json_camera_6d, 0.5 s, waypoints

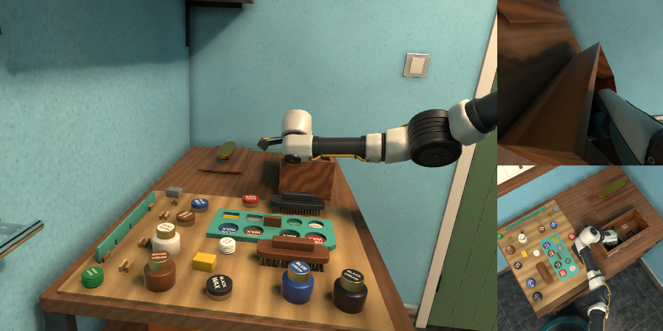R 185 33 1028, 33 88 35, 11 -40 91, 1, tips 15 39 125, 24 55 126, 7 55 126, -10 43 57, -22 41 52. Base. Camera 395, 5 -95 -32
{"arm": {"position": [0.185, 0.033, 1.028], "rotation": [-0.937, 0.267, 0.225, 0.105, -0.399, 0.911], "gripper": 0.001, "thumb": [0.015, 0.039, 0.125], "index": [0.024, 0.055, 0.126], "middle": [0.007, 0.055, 0.126], "ring": [-0.010, 0.043, 0.057], "little": [-0.022, 0.041, 0.052]}, "base": [0.000, 0.000, 0.000]}

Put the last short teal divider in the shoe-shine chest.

{"arm": {"position": [0.185, 0.034, 1.028], "rotation": [-0.937, 0.268, 0.225, 0.105, -0.398, 0.911], "gripper": 0.023, "thumb": [0.015, 0.026, 0.124], "index": [0.024, 0.068, 0.125], "middle": [0.007, 0.069, 0.125], "ring": [-0.010, 0.043, 0.060], "little": [-0.022, 0.040, 0.054]}, "base": [0.000, 0.000, 0.000]}
